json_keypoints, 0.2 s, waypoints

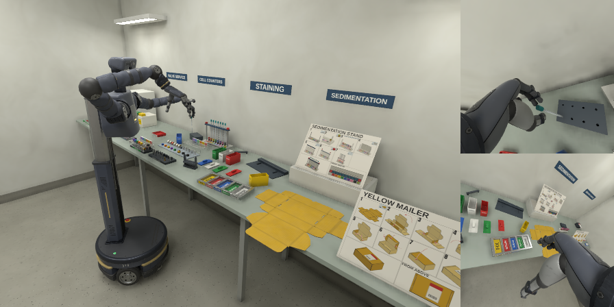R 425 -331 496, 0 0 -100, 100 0 0, 96, tips 15 -12 123, 21 106 124, 4 106 125, -13 107 122, -28 104 102. L 483 702 225, 0 0 -100, -53 -85 0, 22, tips 15 -28 124, 23 -65 126, 7 -65 126, -10 -40 66, -21 -39 60. Base. Camera 512 -1730 777, 14 92 -36, 99 -14 2
{"right": {"points": [424.8, -331.0, 616.3, 366.9, -331.6, 496.2, 482.9, -331.0, 496.3], "thumb": [14.9, -12.1, 123.1], "index": [21.1, 105.7, 124.2], "middle": [4.0, 106.3, 125.3], "ring": [-12.5, 106.7, 121.6], "little": [-28.1, 104.4, 102.2]}, "left": {"points": [483.4, 702.3, 345.1, 472.2, 684.4, 225.1, 494.6, 719.9, 225.1], "thumb": [14.7, -28.0, 124.2], "index": [23.5, -64.9, 125.6], "middle": [6.6, -65.2, 125.7], "ring": [-9.7, -40.5, 66.1], "little": [-21.3, -39.0, 59.6]}, "base": [0.0, 0.0, 0.000]}

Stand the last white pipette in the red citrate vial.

{"right": {"points": [424.9, -331.1, 616.2, 366.9, -331.9, 496.2, 482.9, -330.9, 496.3], "thumb": [14.9, -12.0, 123.1]}, "left": {"points": [483.5, 702.6, 341.7, 474.0, 687.4, 221.7, 493.2, 717.7, 221.7], "thumb": [14.7, -32.0, 124.2], "index": [23.5, -59.8, 125.6], "middle": [6.6, -60.2, 125.7], "ring": [-9.8, -40.5, 66.3], "little": [-21.1, -39.0, 59.5]}, "base": [0.0, 0.0, 0.001]}
